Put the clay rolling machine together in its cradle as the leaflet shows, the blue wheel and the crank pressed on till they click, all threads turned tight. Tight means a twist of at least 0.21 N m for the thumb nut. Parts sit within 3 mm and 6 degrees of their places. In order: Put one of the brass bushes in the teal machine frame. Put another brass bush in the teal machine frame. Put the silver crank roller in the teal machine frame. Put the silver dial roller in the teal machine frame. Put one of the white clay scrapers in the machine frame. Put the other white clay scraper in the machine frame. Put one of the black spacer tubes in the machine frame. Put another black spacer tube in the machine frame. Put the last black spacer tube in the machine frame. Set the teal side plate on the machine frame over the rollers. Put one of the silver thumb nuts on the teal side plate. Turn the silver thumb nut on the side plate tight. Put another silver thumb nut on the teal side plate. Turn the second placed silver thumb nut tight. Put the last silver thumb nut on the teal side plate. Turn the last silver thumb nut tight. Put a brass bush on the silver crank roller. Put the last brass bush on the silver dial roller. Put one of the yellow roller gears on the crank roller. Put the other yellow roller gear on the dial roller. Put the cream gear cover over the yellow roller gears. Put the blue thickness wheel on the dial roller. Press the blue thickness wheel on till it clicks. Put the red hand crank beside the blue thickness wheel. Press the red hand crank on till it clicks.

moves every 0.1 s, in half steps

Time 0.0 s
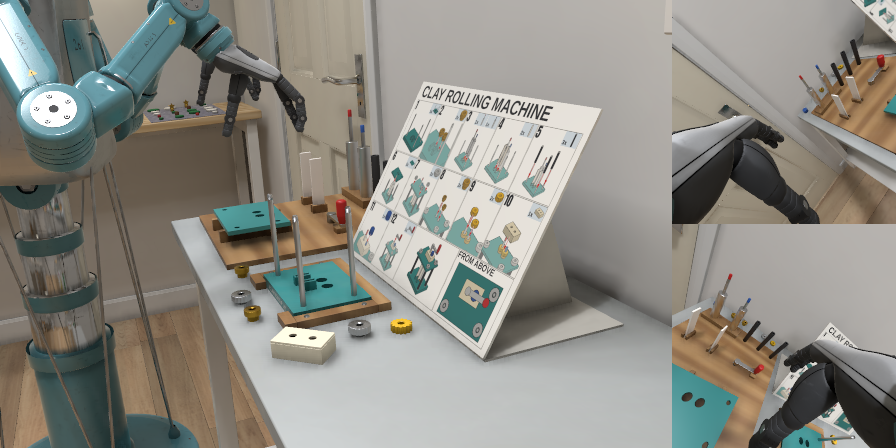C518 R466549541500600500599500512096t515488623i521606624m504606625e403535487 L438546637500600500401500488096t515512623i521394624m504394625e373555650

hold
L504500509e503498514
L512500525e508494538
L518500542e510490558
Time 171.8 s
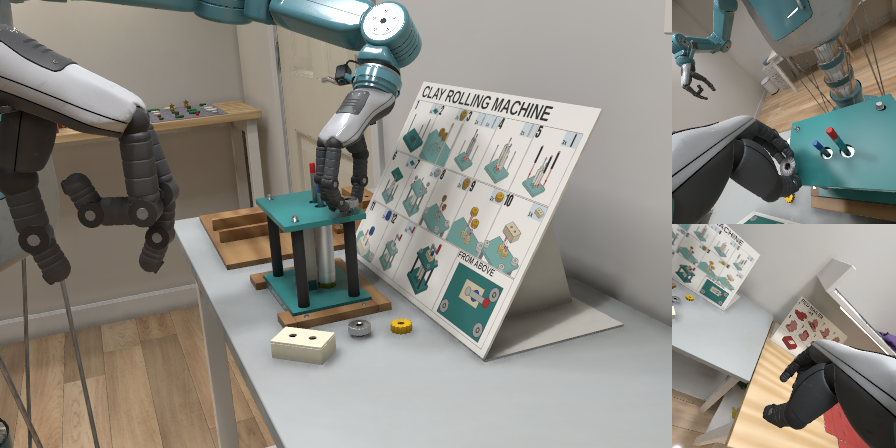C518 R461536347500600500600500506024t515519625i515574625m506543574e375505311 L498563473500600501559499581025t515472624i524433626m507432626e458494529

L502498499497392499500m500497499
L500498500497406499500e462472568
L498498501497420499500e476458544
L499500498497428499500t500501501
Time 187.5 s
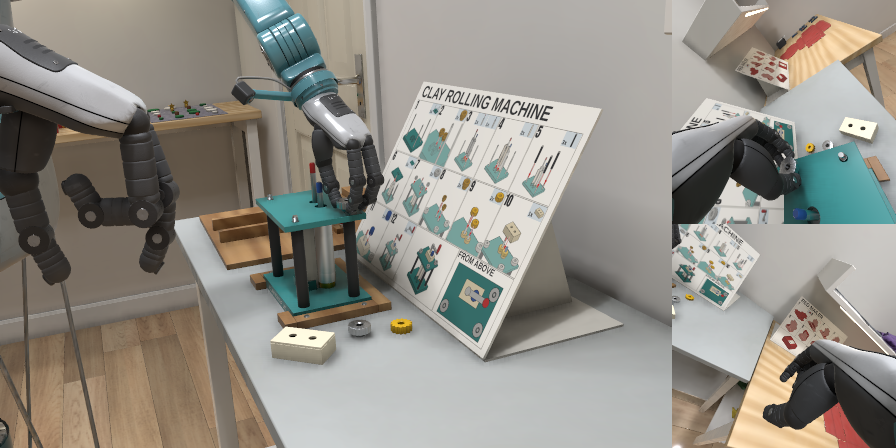C518 R461536347500600500600500506024t515519625i515574625m506543574e375504311 L498564472500600500431500572019t516470624i524436625m506436625e451479545

L501496502500494500500t500499500i500499500m500499500
L498496501501468502500t500501500i500499500m500499500
L498498501501438502500t500501500i500499500m500498500
L500498500500418500500t500502500i500498500m500498500
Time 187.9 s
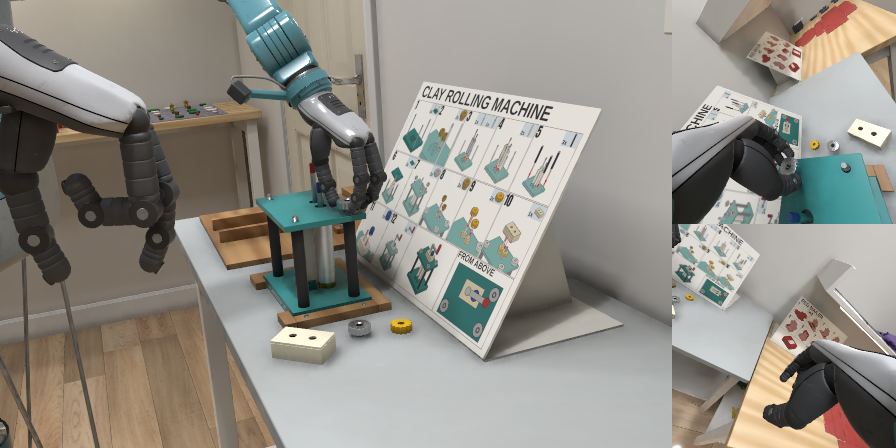C518 R461536347500600500600500506024t515519625i515574625m506543574e375504311 L498563472499600500416499554024t516472624i525434626m506433626e450483545

L502498499499404498500t500502500i500498500e523528465
L501500497499396498500t500505500i500496500m500496500
L501500497502394499500
L500502500502392499500i499498500m501497500e539526417
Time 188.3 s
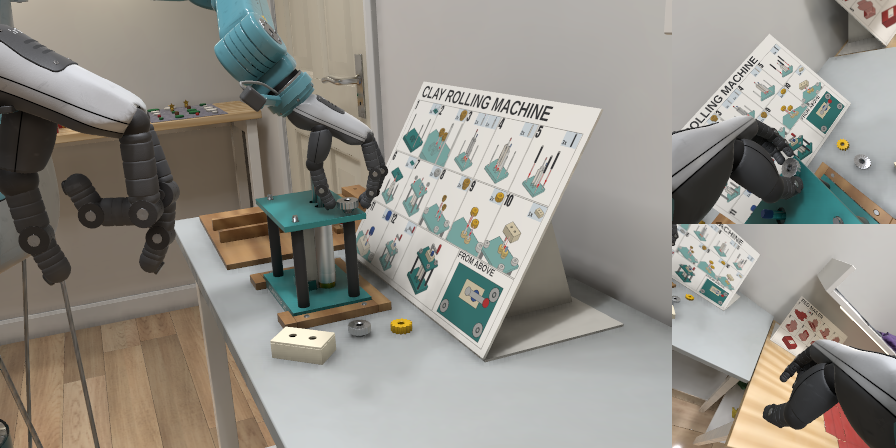C518 R461536347500600500600500506024t515519625i515574625m506543574e375505311 L498563472500600499402500483031t515476624i525430626m506430626e456489535

L498502501503392501500
L499502498501392502500
L499506498501392502500e520530417
L497506499503410501500
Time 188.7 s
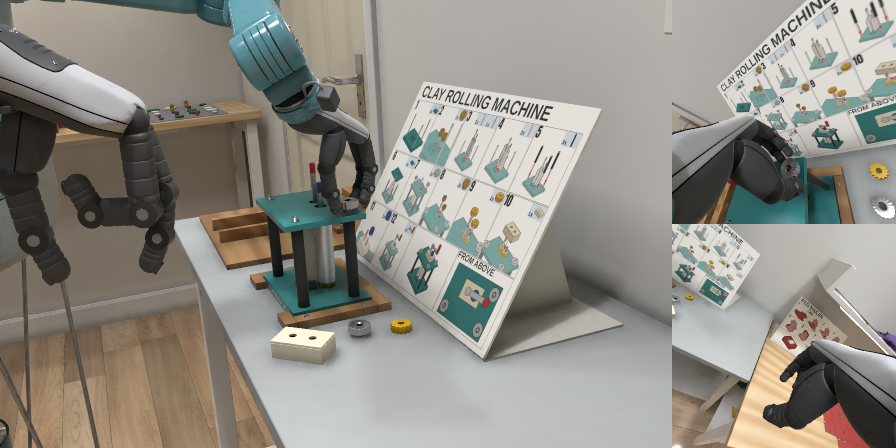C518 R461536347500600500600500506024t515519625i515574625m506543574e375505311 L498563472500600499445499417033t515477624i524429626m507428626e462496517

L497502499502452499500
hold
hold
hold
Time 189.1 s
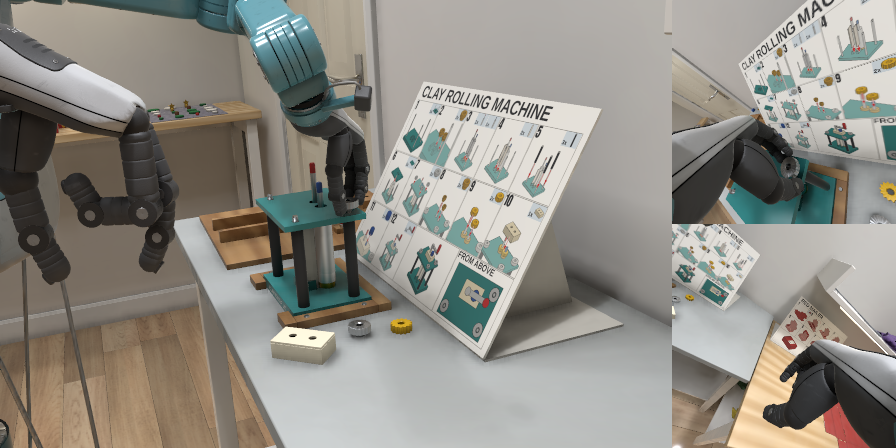C518 R461536347500600500600500506024t515519625i515574625m506543574e375505311 L498563472500600500464500407033t515477624i524429626m507428626e462497513

Lt500495500i500505500m500505500
Li500506500m500506500
L500500500500502500500t500495500i500506500m500506500
L500500500500506500500t500496500i500506500m500506500
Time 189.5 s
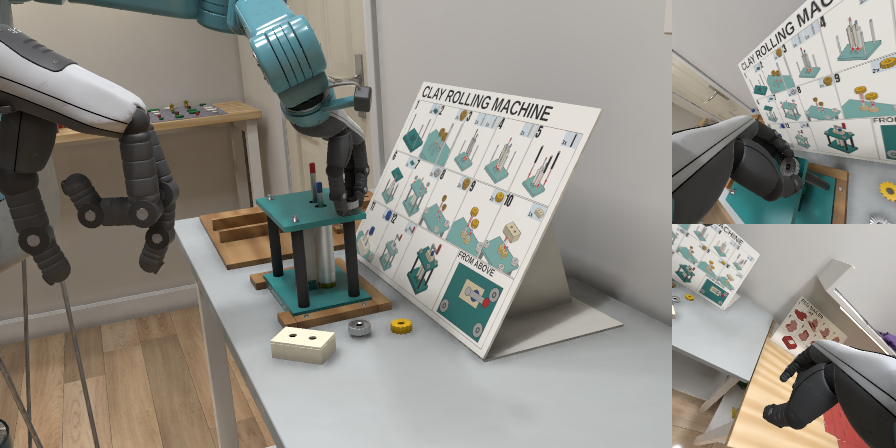C518 R461536347500600500600500506024t515519625i515574625m506543574e375505311 L498564472500600500463500407025t516473624i524434626m507433626e462497513

L500500500500512500500t499501500i500501500m500503500
L500500500500524500500t500494498i500504498m500503498
L500500500500556500500t501486496i499507497m500505497
L500500500500586500500t501484496i499508498m499506497e489472560
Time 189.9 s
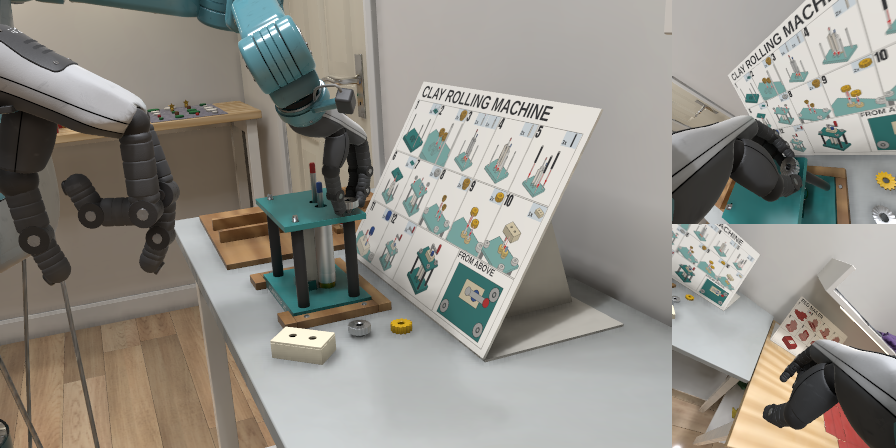C518 R461536347500600500600500506024t515519625i515574625m506543574e375505311 L498564472500600500443500418021t516472624i524436625m507436625e462496518

L500500500500598500500t500488497i499506498m499505498
L500500500498600501500t500487496i499507498m500506498
L500500500498600501500t501485496i499508498m500507498e469472581
L501498502500602500500t501484495i498509497m500508497
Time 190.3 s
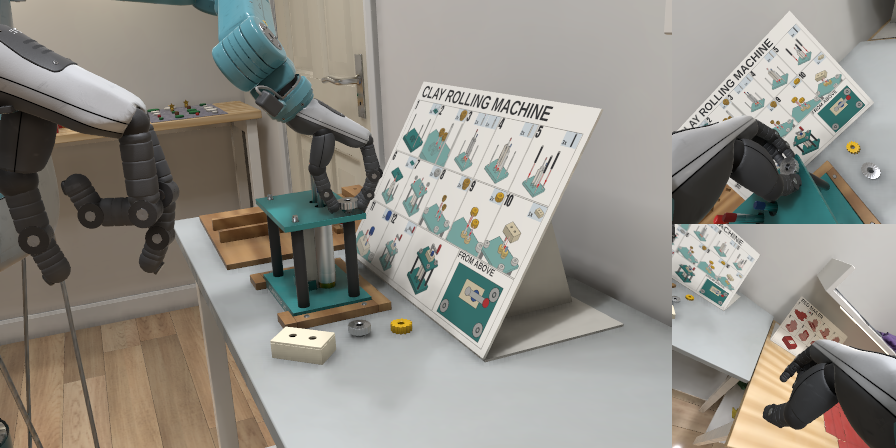C518 R461536347500600500600500506024t515519625i515574625m506543574e375504311 L498564472500600500402500478020t515471624i524436625m506436625e457490534

L501500502500602500500
L498500501500600500500e469472553
L499500503498592501500
L498500501499586503500
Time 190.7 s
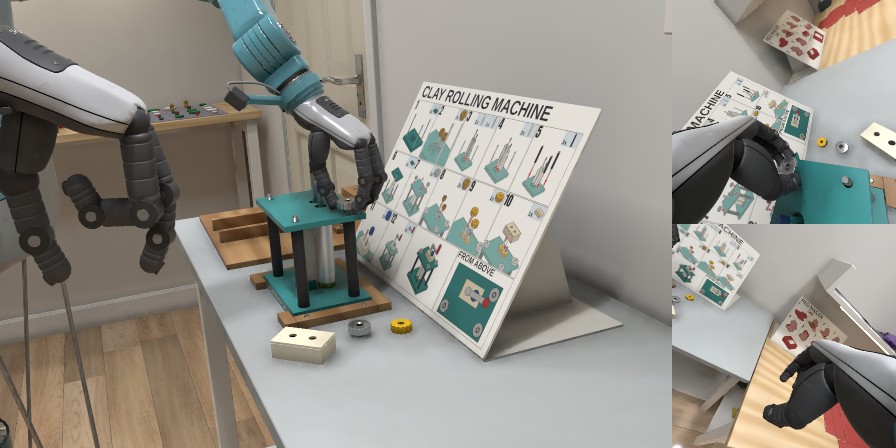C518 R461536347500600500600500506024t515519625i515574625m506543574e375505311 L498564472500600501413500550020t516471624i524435625m506436625e450484545

L500498500498562501500
L501498502498528501500
hold
hold
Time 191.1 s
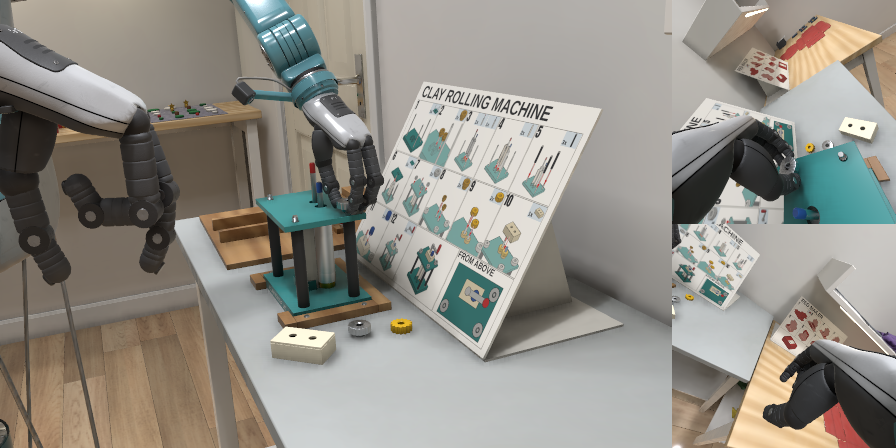C518 R461536347500600500600500506024t515519625i515574625m506543574e375505311 L498564472500600500431500572020t515470624i524435625m506435625e450480545

hold
L500496500t501492498i499505499m500504498
L500494500502494499500t500501500i500501500m500501500
L500496500503468501500i500499500m500499500
L500498500501438502500t500501500i500499500m500499500
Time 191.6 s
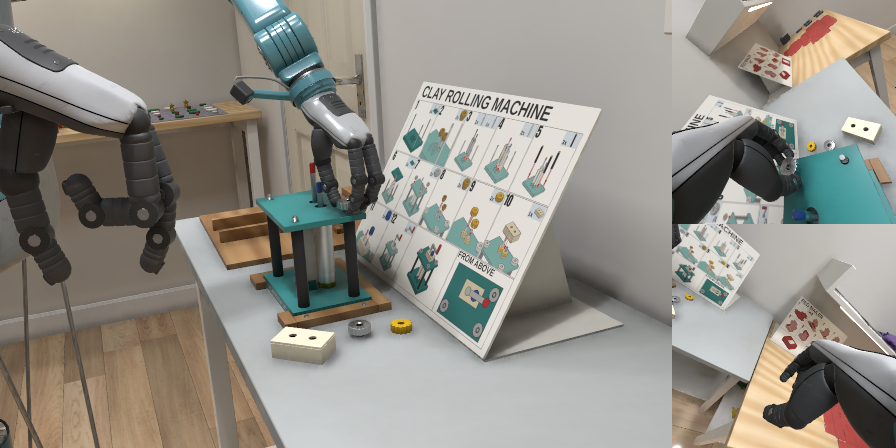C518 R461536347500600500600500506024t515519625i515574625m506543574e375505311 L498563472500600500428500569022t515472624i524434626m506434626e450481545

L500498500500418500500t500502500i500498500m500498500
L500498500499404498500t500503500i500497500m500498500
L502500499499394498500t500504500i500496499m500497499e534526444
L502500499500392500500m500497499
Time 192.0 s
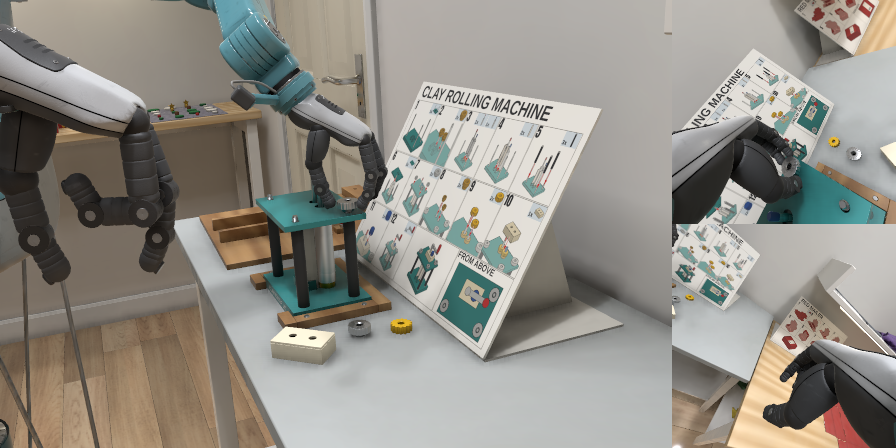C518 R461536347500600500600500506024t515519625i515574625m506543574e375505311 L498563472499600500401500512027t515474624i524431625m506432626e454489539

L501500497502392499500i500498500
L499504498503392501500t500502500e535528412
L497504499503392501500
L499504498501392502500
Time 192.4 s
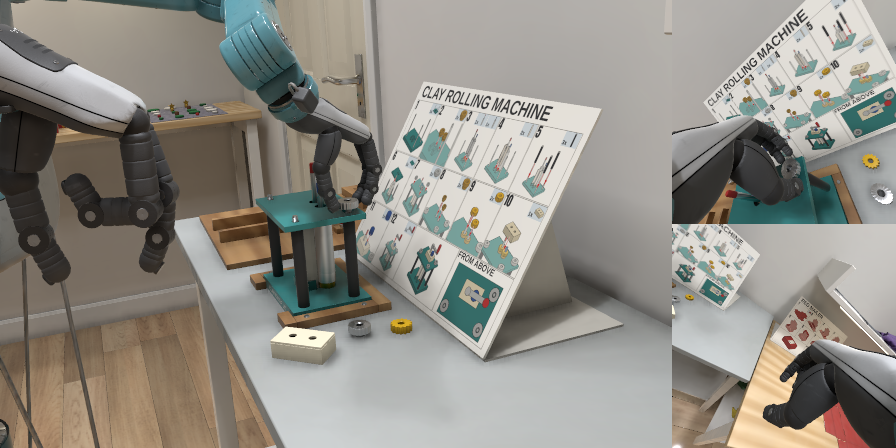C518 R461536347500600500600500506024t515519625i515574625m506543574e375505311 L498563472500600500422500437033t515477624i524429625m506429625e461495522

L499504498501410502500e511524434
L497504499502452499500
L498502501502486499500
Lt500500501
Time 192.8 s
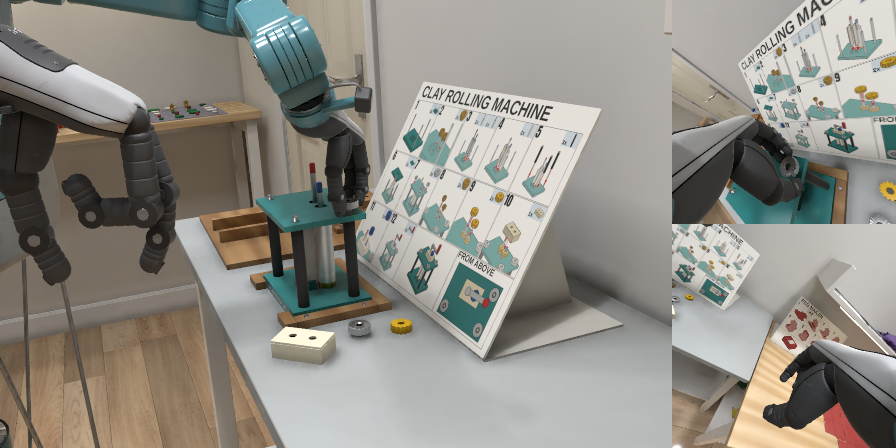C518 R461536347500600500600500506024t515519625i515574625m506543574e375505311 L498564472500600500464500407033t515478624i524429625m506429625e462498513

hold
Lt500497500i500504500m500503500
Lt500495500i500505500m500504501
L500498500500502500500t500495500i500505500
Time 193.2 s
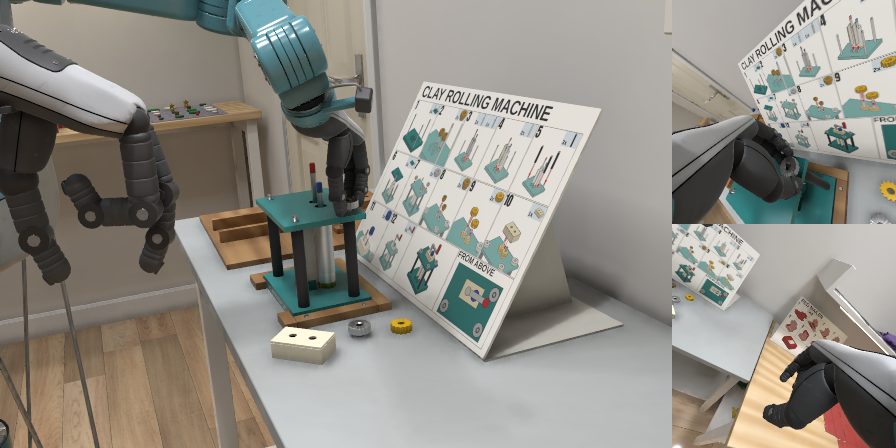C518 R461536347500600500600500506024t515519625i515574625m506543574e375505311 L498564472500600500464500407027t515474624i524433625m506432625e462498513

L502498499500504500500t500496500i500505500m500505500
L502500499500508500500t500496500i500505500m500506500
L500500500500514500500t500501500i499500500m500506500
L498500501500532500500t501494499i499502499m500502499
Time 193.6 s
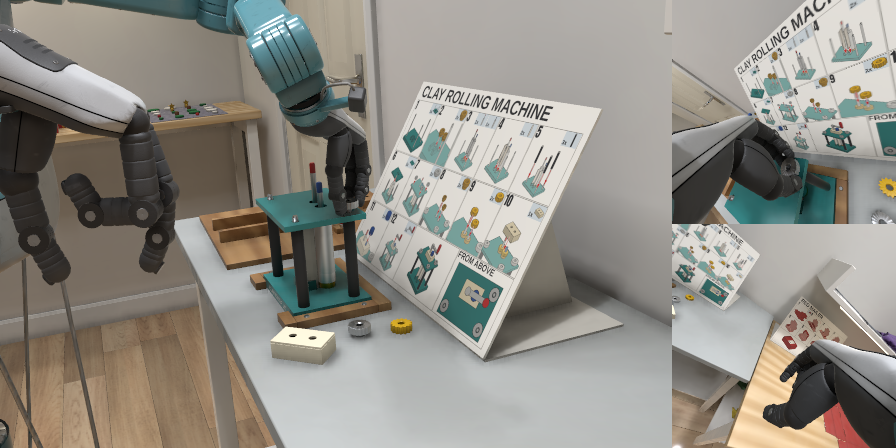C518 R461536347500600500600500506024t515519625i515574625m506543574e375505311 L498563472500600500458500409023t515474625i524435626m506436626e462498514

L500502500500564500500t501486496i499506498m500504497
L500500500498590501500t501485496i499507498m500504497e487472567
L500500500498600501500
L500500500500602500500t500486496i499508498m500506498e473470581
